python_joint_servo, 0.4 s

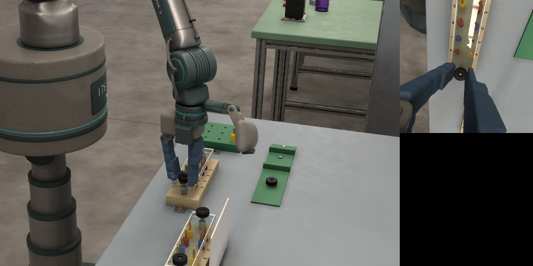R joints 44 52 94 0 33 61, 459 -411 66, 1 -1 -100, 97 -26 1, 25. Torso joints 313. Camera 601 -1638 752, -9 90 -43, 99 11 3
arm.servo_j([0.766, 0.915, 1.636, 0.006, 0.575, 1.062])
arm.gripper.move(0.025)
torso.move(0.313)

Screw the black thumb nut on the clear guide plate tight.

arm.servo_j([0.782, 0.916, 1.635, -0.005, 0.577, 1.980])
arm.gripper.move(0.022)
